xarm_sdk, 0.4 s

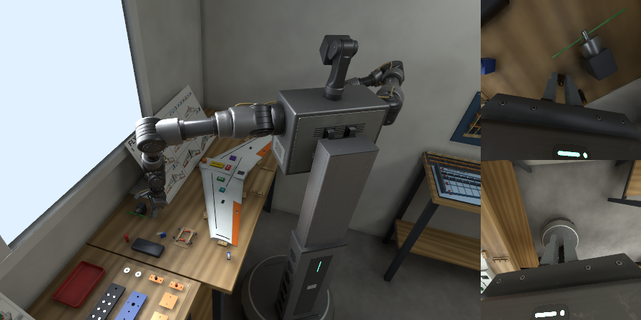R 402 -286 171, 0 0 -100, -37 -93 0, 12. L 178 688 21, -5 19 -98, 97 24 0, 15. Base. Camera -838 576 1116, 75 -21 -62, -24 -97 4
right.set_servo_cartesian([402.0, -285.9, 171.2, 180.0, -0.1, -21.5])
right.set_gripper_position(90)
left.set_servo_cartesian([177.8, 688.5, 21.5, -179.9, -11.2, 104.1])
left.set_gripper_position(118)
base.move(0.0, 0.0, 0.0)

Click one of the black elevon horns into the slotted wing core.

right.set_servo_cartesian([402.0, -286.1, 171.2, 180.0, -0.1, -21.5])
left.set_servo_cartesian([179.7, 682.9, 37.3, -179.9, -11.2, 103.6])
left.set_gripper_position(3)
